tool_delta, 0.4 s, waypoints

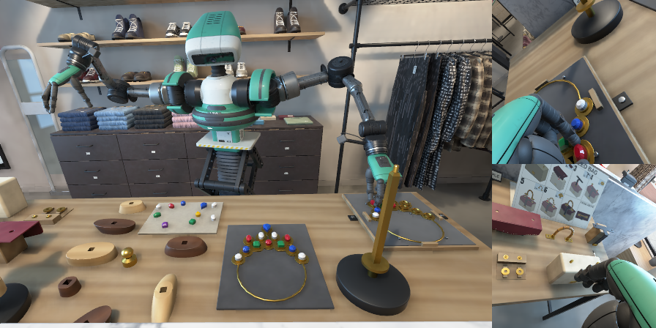R -613 110 844, 0 100 0, -61 0 -79, 96, tips 15 -12 123, 21 106 124, 4 106 125, -13 107 122, -28 104 102. L 375 388 628, -2 100 -1, -4 1 100, 8, tips 15 -30 124, 15 -63 125, 7 -44 65, -10 -42 58, -22 -41 53. Base. Camera 421, -1 38 93, 100 3 0

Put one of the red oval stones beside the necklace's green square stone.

R500500500 L500500501500500500503t500503500i500497500m500500501r500500500l501501501 B500500500
